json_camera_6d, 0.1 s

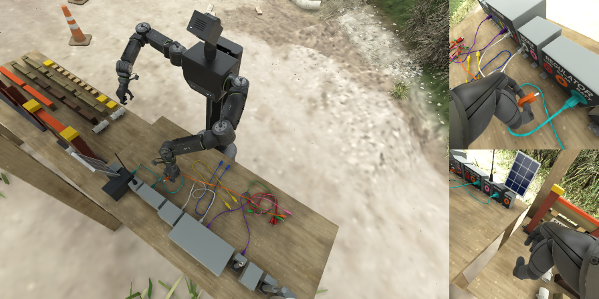R -583 -288 1306, 14 62 77, -49 72 -49, 15, tips 14 20 91, 14 59 92, 5 36 62, -8 34 55, -18 33 50. L -309 155 1167, -51 45 74, -68 -73 -3, 3, tips 16 -27 90, 15 -49 91, 5 -38 53, -8 -36 47, -18 -35 43. Base. Camera 1182, 9 -52 -85
{"right": {"position": [-0.583, -0.288, 1.306], "rotation": [0.863, 0.307, -0.402, -0.486, 0.724, -0.490], "gripper": 0.015, "thumb": [0.014, 0.020, 0.091], "index": [0.014, 0.059, 0.092], "middle": [0.005, 0.036, 0.062], "ring": [-0.008, 0.034, 0.055], "little": [-0.018, 0.033, 0.050]}, "left": {"position": [-0.309, 0.155, 1.167], "rotation": [-0.526, 0.517, -0.675, -0.682, -0.731, -0.028], "gripper": 0.003, "thumb": [0.016, -0.027, 0.090], "index": [0.015, -0.049, 0.091], "middle": [0.005, -0.038, 0.053], "ring": [-0.008, -0.036, 0.047], "little": [-0.018, -0.035, 0.043]}, "base": [0.000, 0.000, 0.000]}

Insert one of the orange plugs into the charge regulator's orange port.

{"right": {"position": [-0.583, -0.288, 1.306], "rotation": [0.863, 0.307, -0.402, -0.485, 0.724, -0.490], "gripper": 0.015, "thumb": [0.014, 0.020, 0.091], "index": [0.014, 0.059, 0.092], "middle": [0.005, 0.036, 0.062], "ring": [-0.008, 0.034, 0.055], "little": [-0.017, 0.033, 0.049]}, "left": {"position": [-0.331, 0.187, 1.186], "rotation": [-0.408, 0.590, -0.697, -0.751, -0.651, -0.112], "gripper": 0.000, "thumb": [0.019, -0.049, 0.079], "index": [0.020, -0.028, 0.074], "middle": [0.005, -0.038, 0.053], "ring": [-0.008, -0.036, 0.047], "little": [-0.018, -0.035, 0.043]}, "base": [0.000, 0.000, 0.000]}
